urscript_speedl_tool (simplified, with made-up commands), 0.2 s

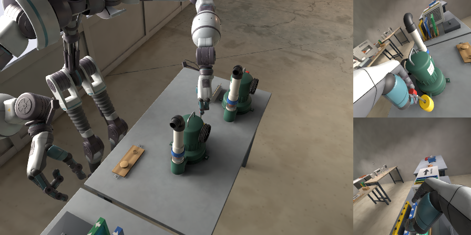R -288 706 447, 70 64 -31, -42 1 -91, 35, tips 21 20 153, 22 96 155, 9 55 93. L 133 941 1022, 0 100 0, -9 0 100, 5, tips 21 -41 153, 24 -77 155, 9 -55 79. Base. Camera 1125, 1 70 72, 100 -1 0

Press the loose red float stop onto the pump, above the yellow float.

right: speedl(in_tool([0.000, 0.000, 0.000, 0.00, 0.00, 0.00]), a=5)
right: rq_move(180)
right: set_thumb([0.000, 0.000, 0.000])
right: set_index([0.000, 0.000, 0.000])
right: set_middle([0.000, 0.000, 0.000])
left: speedl(in_tool([0.000, 0.000, 0.003, 0.00, 0.00, 0.00]), a=5)
left: rq_move(255)
left: set_thumb([0.000, 0.000, 0.000])
left: set_index([0.000, 0.000, 0.000])
left: set_middle([0.000, 0.000, 0.000])
set_base([0.000, 0.000, 0.00])
